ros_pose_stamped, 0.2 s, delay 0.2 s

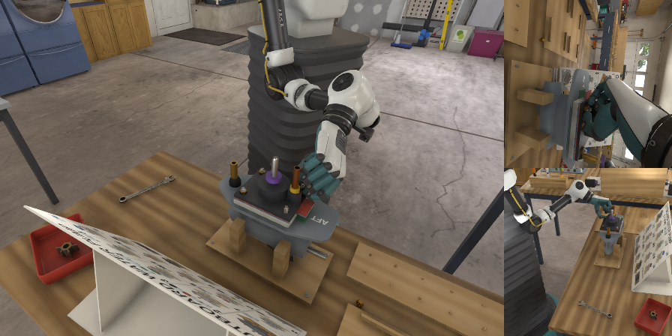R 463 -356 195, -20 -69 -70, 96 -28 0, 5, tips 16 32 107, 18 61 107, 6 43 70, -10 40 62, -21 39 56. Base. Camera 781 -631 562, -70 38 -61, 47 88 1
pose: {position: {x: 0.4628, y: -0.3560, z: 0.1955}, orientation: {x: 0.735, y: 0.555, z: -0.312, w: 0.232}}
gripper: {position: 0.0048}
thumb: {thumb_x: 0.0156, thumb_y: 0.0324, thumb_z: 0.1069}
index: {index_x: 0.0182, index_y: 0.0610, index_z: 0.1066}
middle: {middle_x: 0.0064, middle_y: 0.0434, middle_z: 0.0702}
ring: {ring_x: -0.0096, ring_y: 0.0396, ring_z: 0.0625}
little: {little_x: -0.0214, little_y: 0.0393, little_z: 0.0564}
base: {forward: 0.0000, left: 0.0000, turn_left: 0.000}

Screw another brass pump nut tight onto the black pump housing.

pose: {position: {x: 0.4676, y: -0.3564, z: 0.1965}, orientation: {x: 0.491, y: 0.779, z: -0.206, w: 0.330}}
gripper: {position: 0.0066}
thumb: {thumb_x: 0.0167, thumb_y: 0.0310, thumb_z: 0.1060}
index: {index_x: 0.0179, index_y: 0.0622, index_z: 0.1066}
middle: {middle_x: 0.0063, middle_y: 0.0434, middle_z: 0.0704}
ring: {ring_x: -0.0096, ring_y: 0.0397, ring_z: 0.0628}
little: {little_x: -0.0211, little_y: 0.0393, little_z: 0.0565}
